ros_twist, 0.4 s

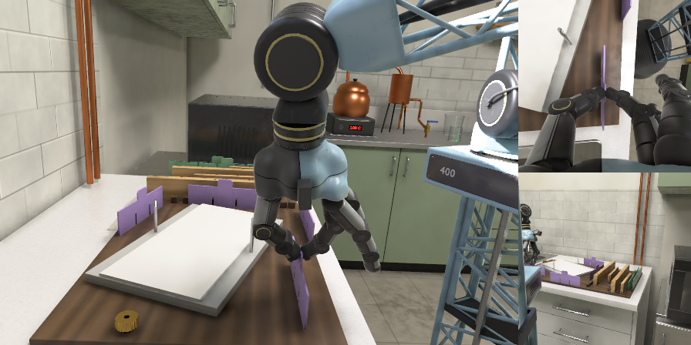R 593 49 90, -24 -23 -94, -89 43 12, 0, tips 0 -10 175, 30 94 176, 0 9 177, -30 95 176. Camera 865 461 331, -42 -87 -26, -90 42 6

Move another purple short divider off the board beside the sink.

twist: {linear: {x: 0.000, y: 0.002, z: -0.011}, angular: {x: 0.00, y: 0.00, z: 0.00}}
gripper: {position: 0.000}
thumb: {thumb_x: 0.000, thumb_y: -0.056, thumb_z: 0.027}
index: {index_x: 0.000, index_y: 0.000, index_z: 0.000}
middle: {middle_x: 0.000, middle_y: 0.083, middle_z: 0.048}
ring: {ring_x: 0.000, ring_y: 0.000, ring_z: 0.000}
